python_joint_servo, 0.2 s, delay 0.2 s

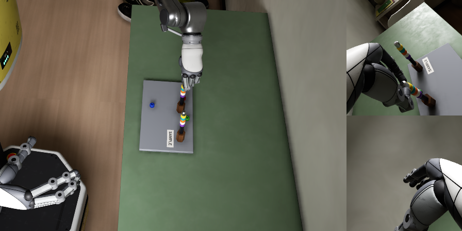R joints -8 37 66 130 -80 68 -107, 362 -418 558, 54 84 7, 84 -54 -4, 104, tips 9 -10 133, 25 112 135, 7 113 135, -11 113 131. L joints 55 57 -66 105 88 -47 -25, 615 163 151, 0 0 -100, -23 97 0, 1, tips 18 -40 122, 19 -64 124, 7 -49 68, -11 -47 60. Torso joints 827. Base. Camera 585 -930 1444, 0 60 -80, 99 11 9
right.servo_j([-0.148, 0.641, 1.146, 2.264, -1.398, 1.185, -1.865])
right.gripper.move(0.104)
right.move_thumb(0.009, -0.010, 0.133)
right.move_index(0.025, 0.112, 0.135)
right.move_middle(0.007, 0.113, 0.135)
right.move_ring(-0.011, 0.113, 0.131)
left.servo_j([0.960, 0.992, -1.151, 1.836, 1.538, -0.824, -0.432])
left.gripper.move(0.001)
left.move_thumb(0.018, -0.040, 0.122)
left.move_index(0.019, -0.064, 0.124)
left.move_middle(0.007, -0.049, 0.068)
left.move_ring(-0.011, -0.047, 0.060)
torso.move(0.827)
base.move(0.000, 0.000, 0.000)

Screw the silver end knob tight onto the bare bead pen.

right.servo_j([-0.148, 0.642, 1.147, 2.264, -1.397, 1.185, -1.864])
left.servo_j([0.969, 0.979, -1.142, 1.809, 1.611, -0.861, -0.551])
left.gripper.move(0.000)
left.move_thumb(0.021, -0.068, 0.107)
left.move_index(0.026, -0.035, 0.104)
left.move_middle(0.007, -0.049, 0.067)
left.move_ring(-0.011, -0.046, 0.060)
